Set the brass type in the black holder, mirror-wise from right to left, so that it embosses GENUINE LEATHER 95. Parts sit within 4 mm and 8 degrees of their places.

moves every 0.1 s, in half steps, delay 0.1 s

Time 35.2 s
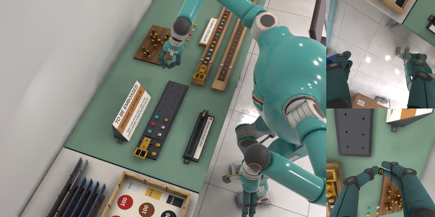C553 R508822548482598497402482506006t500488645i512510646m488512647e549758616 L564789381500600500491500600126t500575645i512426647m488426647e629763366

R533502426499432472500e458506449
R532502427495430473500
R533504428489430472500
R533504428485432474500
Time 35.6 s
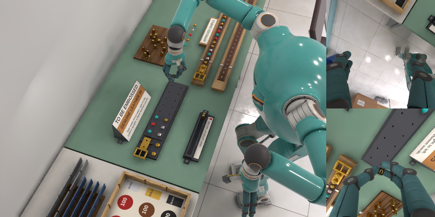C553 R515822534503600493408500462006t500488645i512510646m488512647e542760607 L564789381500600500491500600126t500575645i512426647m488426647e629763366

R533504426480432475500
R535506424476434476500
R536508423472434477500
R538510419467436478500e474540435
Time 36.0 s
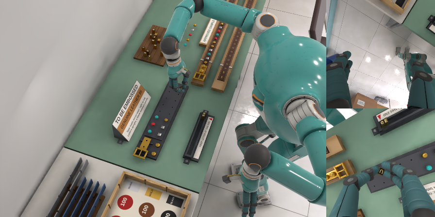C553 R523823518528595487439507421006t500488645i512510646m488512647e534767594 L564789381500600500491500600126t500575645i512426647m488426647e629763366

R541512413464438481500e478542429
R543514406462440481500e481552421
R546516404459444480500e487560418
R541518416466456485500e493550426
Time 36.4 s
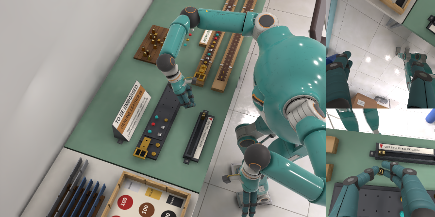C553 R534825496553583482488486402006t500488645i512510646m488512647e529780574 L564789381500600500491500600126t500575645i512426647m488426647e629763366

R533518434472468490500e499538442
R520518459481480493500
R508520479486490496500
R503516492
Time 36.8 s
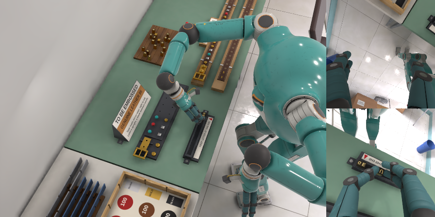C553 R540829483564575480507468405006t500488645i512510646m488512647e529788565 L564789381500600500491500600126t500575645i512426647m488426647e629763366

R502508499
R500504500
hold
R500500500500498500500
